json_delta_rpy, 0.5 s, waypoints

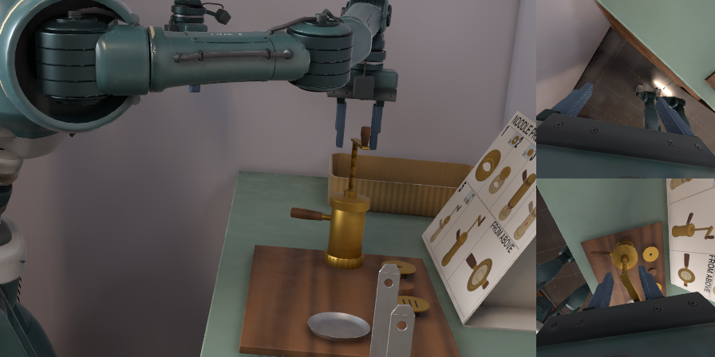R 559 -40 1027, 1 0 -100, 90 -44 1, 44. L 415 424 1049, 0 0 -100, 0 -100 0, 110. Base. Camera -181 -1300 1328, 41 88 -25, 91 -40 7

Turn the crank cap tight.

{"right": {"position": {"x": -1.2, "y": 0.1, "z": 28.3}, "rotation": {"roll": -0.6, "pitch": 0.1, "yaw": 59.8}}, "left": {"position": {"x": 0.1, "y": 0.1, "z": -0.2}}, "base": {"forward": -0.2, "left": -0.1, "turn_left": 0.0}}
